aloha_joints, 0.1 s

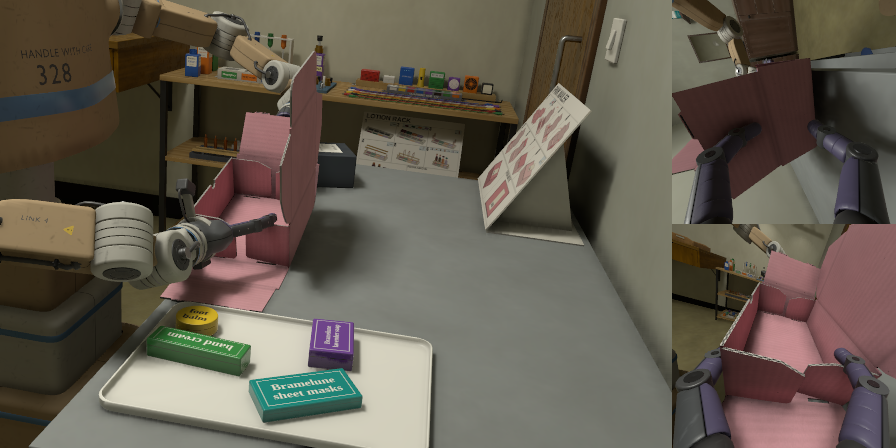R joints 33 35 -33 81 -60 32 98, 409 -92 839, 9 99 -10, 97 -6 25, 117, tips 0 -66 146, 0 68 146. L joints 74 61 -93 95 -20 44 46, 416 175 880, 7 -95 -31, 13 32 -94, 54, tips 0 36 146, 0 -34 146. Torso joints 407. Base. Camera 708 -1078 1212, -12 93 -33, 98 17 10
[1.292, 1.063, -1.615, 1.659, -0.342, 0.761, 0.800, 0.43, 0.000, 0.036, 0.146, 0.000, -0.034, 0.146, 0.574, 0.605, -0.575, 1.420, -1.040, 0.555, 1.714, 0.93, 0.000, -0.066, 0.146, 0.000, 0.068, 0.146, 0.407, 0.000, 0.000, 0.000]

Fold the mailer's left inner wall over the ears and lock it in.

[1.277, 1.028, -1.593, 1.698, -0.327, 0.682, 0.834, 0.45, 0.000, 0.036, 0.146, 0.000, -0.037, 0.147, 0.580, 0.597, -0.584, 1.398, -1.048, 0.557, 1.722, 0.81, 0.000, -0.064, 0.146, 0.000, 0.064, 0.147, 0.406, 0.000, 0.000, 0.000]
